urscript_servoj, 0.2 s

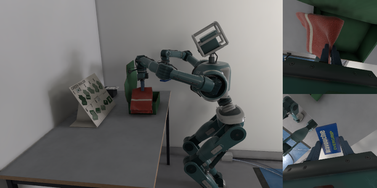R joints 123 64 -100 119 112 -99 -4, 362 -261 165, 1 1 -100, 87 -50 0, 53. L joints 112 20 -97 78 111 -95 56, 501 72 169, -1 0 -100, -2 -100 0, 9. Torso joints 258. Base. Camera 232 1535 600, 18 -94 -30, -98 -17 -5
servoj([2.1395, 1.1128, -1.7421, 2.0852, 1.9581, -1.7297, -0.0615]) # right
rq_move(132) # right
servoj([1.9577, 0.3406, -1.6931, 1.3555, 1.9295, -1.6624, 0.9844]) # left
rq_move(234) # left
set_torso([0.258])
set_base([0.000, 0.000, 0.0000])

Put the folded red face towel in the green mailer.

servoj([2.1397, 1.1138, -1.7420, 2.0856, 1.9583, -1.7295, -0.0621]) # right
rq_move(146) # right
servoj([1.9119, 0.2625, -1.7194, 1.3426, 1.9107, -1.5869, 1.0345]) # left
rq_move(243) # left
